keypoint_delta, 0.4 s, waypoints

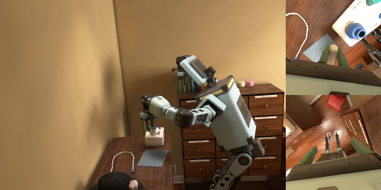R 284 516 2173, 0 100 0, 43 0 91, 110. L -18 684 1704, 0 100 -1, 91 1 42, 27. Base. Camera 837, -2 25 97, 100 10 0

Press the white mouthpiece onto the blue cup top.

R500500500 L506457544479500518527500484 B500500500
